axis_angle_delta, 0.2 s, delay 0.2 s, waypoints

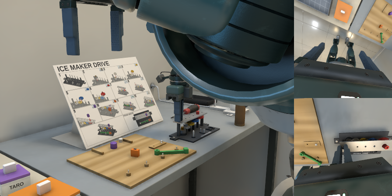R 429 -468 923, 0 0 -100, 1 -100 0, 8. L 346 65 1199, 0 0 -100, 0 -100 0, 110. Base. Camera -16 507 1226, 50 -84 -21, -86 -51 -1

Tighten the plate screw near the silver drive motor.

right position: 0.0 0.0 -0.1; rotation: 0.00 0.00 -1.00 28.8; gripper: 0.0
left position: 0.0 0.0 0.0
base: -0.1 0.0 0.0
